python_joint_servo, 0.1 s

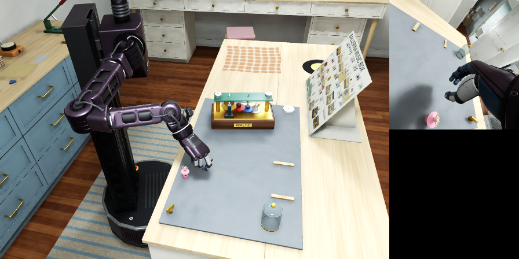R joints 106 120 -106 120 54 -66 51, 295 -531 977, 0 0 -100, 72 -69 0, 25, tips 12 21 105, 20 58 106, 5 58 105, -8 34 55, -18 33 50. Torso joints 683. Base. Camera 245 -1234 1704, 4 77 -64, 99 -9 -5
arm.servo_j([1.842, 2.090, -1.855, 2.101, 0.938, -1.152, 0.896])
arm.gripper.move(0.025)
arm.move_thumb(0.012, 0.021, 0.105)
arm.move_index(0.020, 0.058, 0.106)
arm.move_middle(0.005, 0.058, 0.105)
arm.move_ring(-0.008, 0.034, 0.055)
arm.move_little(-0.018, 0.033, 0.050)
torso.move(0.683)
base.move(0.000, 0.000, 0.000)

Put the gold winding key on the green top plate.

arm.servo_j([1.841, 2.187, -1.849, 2.004, 0.971, -1.083, 0.773])
arm.move_middle(0.005, 0.058, 0.106)
